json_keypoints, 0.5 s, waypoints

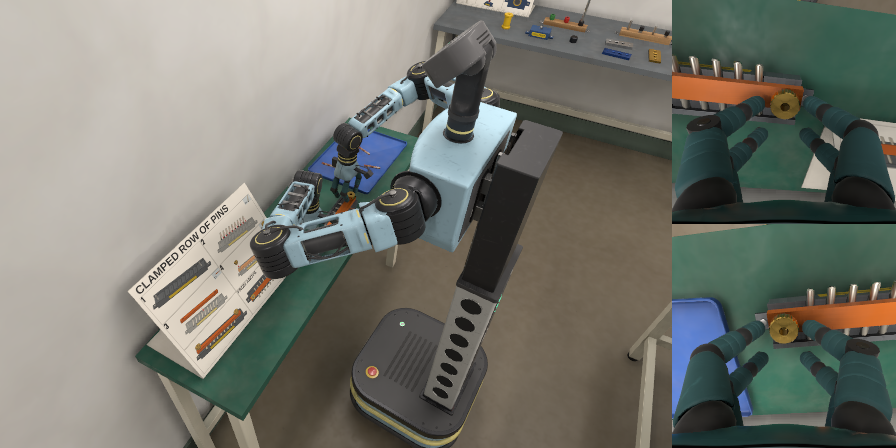R 409 -118 59, 0 0 -100, 1 100 0, 35, tips 18 -26 131, 19 25 131, -19 25 131, -19 -25 131. L 390 120 59, 0 0 -100, -18 98 0, 36, tips 19 26 131, 19 -26 131, -19 -25 131, -19 25 131. Base. Camera -191 911 1134, 37 -59 -72, -85 -53 1
{"right": {"points": [409.2, -117.8, 179.2, 409.0, -145.7, 59.3, 409.4, -90.7, 59.2], "thumb": [18.3, -25.7, 131.1], "index": [18.6, 25.5, 131.3], "middle": [-18.6, 25.1, 130.8], "ring": [-18.6, -24.9, 130.7]}, "left": {"points": [390.4, 120.2, 179.5, 385.1, 147.1, 59.4, 395.3, 92.3, 59.6], "thumb": [18.8, 26.0, 131.0], "index": [18.6, -25.9, 130.8], "middle": [-18.6, -25.1, 130.9], "ring": [-18.6, 24.9, 130.6]}, "base": [0.0, 0.0, 0.000]}

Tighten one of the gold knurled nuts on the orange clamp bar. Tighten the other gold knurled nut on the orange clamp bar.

{"right": {"points": [406.0, -106.6, 179.7, 422.7, -128.7, 59.7, 389.5, -84.9, 59.6], "thumb": [18.3, -26.1, 131.1], "index": [18.6, 25.3, 131.3], "middle": [-18.6, 24.6, 130.6], "ring": [-18.6, -24.4, 130.6]}, "left": {"points": [385.5, 131.0, 178.9, 365.5, 150.2, 58.9, 405.2, 110.7, 59.0], "thumb": [18.8, 26.1, 131.2], "index": [18.6, -26.0, 130.8], "middle": [-18.6, -24.7, 130.4], "ring": [-18.6, 24.4, 130.6]}, "base": [0.0, -0.1, 0.000]}
